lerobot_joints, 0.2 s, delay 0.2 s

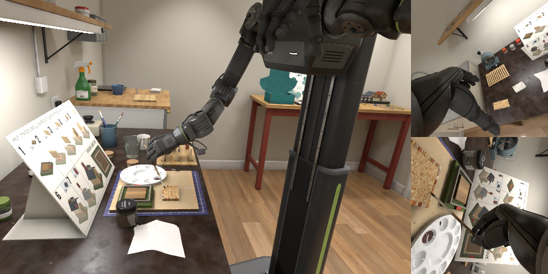R joints 11 24 -55 95 -35 -66 23, 472 -156 109, 37 -65 -67, 87 50 0, 2, tips 13 32 105, 20 47 105, 6 46 106, -8 34 53, -18 34 48. L joints -58 81 78 131 79 -77 33, 399 375 486, 0 0 -100, -100 0 0, 81, tips 13 10 103, 18 -89 104, 3 -90 105, -11 -90 102, -24 -88 86. Torso joints 886. Base. Camera 667 704 478, -39 -87 -31, -92 39 7
{"right_j1.pos": 10.6, "right_j2.pos": 24.5, "right_j3.pos": -54.6, "right_j4.pos": 95.1, "right_j5.pos": -35.4, "right_j6.pos": -65.5, "right_j7.pos": 22.8, "right_grip.pos": 3, "right_thumb_x.pos": 12.8, "right_thumb_y.pos": 31.8, "right_thumb_z.pos": 104.9, "right_index_x.pos": 19.9, "right_index_y.pos": 47.2, "right_index_z.pos": 105.2, "right_middle_x.pos": 5.6, "right_middle_y.pos": 45.9, "right_middle_z.pos": 105.6, "right_ring_x.pos": -8.4, "right_ring_y.pos": 33.8, "right_ring_z.pos": 53.1, "right_little_x.pos": -18.1, "right_little_y.pos": 33.5, "right_little_z.pos": 48.2, "left_j1.pos": -58.0, "left_j2.pos": 80.9, "left_j3.pos": 77.8, "left_j4.pos": 131.4, "left_j5.pos": 79.2, "left_j6.pos": -76.7, "left_j7.pos": 33.5, "left_grip.pos": 100, "left_thumb_x.pos": 12.6, "left_thumb_y.pos": 10.4, "left_thumb_z.pos": 103.3, "left_index_x.pos": 17.7, "left_index_y.pos": -89.1, "left_index_z.pos": 104.2, "left_middle_x.pos": 3.3, "left_middle_y.pos": -89.6, "left_middle_z.pos": 105.2, "left_ring_x.pos": -10.5, "left_ring_y.pos": -90.1, "left_ring_z.pos": 102.1, "left_little_x.pos": -23.6, "left_little_y.pos": -87.9, "left_little_z.pos": 85.7, "t1.pos": 886.4, "forward.pos": 0.0, "left.pos": 0.0, "turn_left.pos": 0.0}

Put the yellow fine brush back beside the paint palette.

{"right_j1.pos": 10.4, "right_j2.pos": 25.0, "right_j3.pos": -54.3, "right_j4.pos": 94.4, "right_j5.pos": -35.6, "right_j6.pos": -64.4, "right_j7.pos": 23.5, "right_grip.pos": 1, "right_thumb_x.pos": 12.8, "right_thumb_y.pos": 35.2, "right_thumb_z.pos": 103.9, "right_index_x.pos": 19.5, "right_index_y.pos": 45.9, "right_index_z.pos": 105.5, "right_middle_x.pos": 5.3, "right_middle_y.pos": 43.9, "right_middle_z.pos": 104.9, "right_ring_x.pos": -8.5, "right_ring_y.pos": 33.8, "right_ring_z.pos": 53.7, "right_little_x.pos": -17.9, "right_little_y.pos": 33.6, "right_little_z.pos": 48.3, "left_j1.pos": -58.0, "left_j2.pos": 80.9, "left_j3.pos": 77.8, "left_j4.pos": 131.4, "left_j5.pos": 79.2, "left_j6.pos": -76.7, "left_j7.pos": 33.4, "left_grip.pos": 100, "left_thumb_x.pos": 12.6, "left_thumb_y.pos": 10.4, "left_thumb_z.pos": 103.3, "left_index_x.pos": 17.7, "left_index_y.pos": -89.1, "left_index_z.pos": 104.2, "left_middle_x.pos": 3.3, "left_middle_y.pos": -89.6, "left_middle_z.pos": 105.2, "left_ring_x.pos": -10.5, "left_ring_y.pos": -90.1, "left_ring_z.pos": 102.1, "left_little_x.pos": -23.6, "left_little_y.pos": -87.9, "left_little_z.pos": 85.7, "t1.pos": 886.4, "forward.pos": -0.1, "left.pos": -0.1, "turn_left.pos": 0.0}
